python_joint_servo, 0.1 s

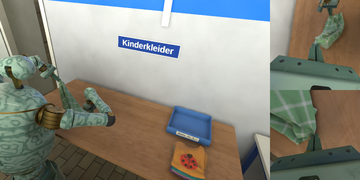R joints 73 39 -67 111 117 -126 37, 463 -163 833, -4 2 -100, 96 -27 -4, 2. L joints 122 61 -87 129 117 -73 -9, 467 137 1067, 39 -50 -77, -87 7 -49, 2. Torso joints 234. Base. Camera -298 -842 1665, 80 33 -51, 41 -91 6
right.servo_j([1.282, 0.674, -1.170, 1.944, 2.047, -2.205, 0.651])
right.gripper.move(0.002)
left.servo_j([2.124, 1.058, -1.511, 2.260, 2.046, -1.273, -0.156])
left.gripper.move(0.002)
torso.move(0.234)
base.move(0.000, 0.000, 0.000)

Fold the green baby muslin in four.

right.servo_j([1.347, 0.691, -1.179, 1.966, 2.122, -2.219, 0.674])
left.servo_j([2.135, 1.058, -1.505, 2.250, 2.069, -1.286, -0.160])
left.gripper.move(0.000)
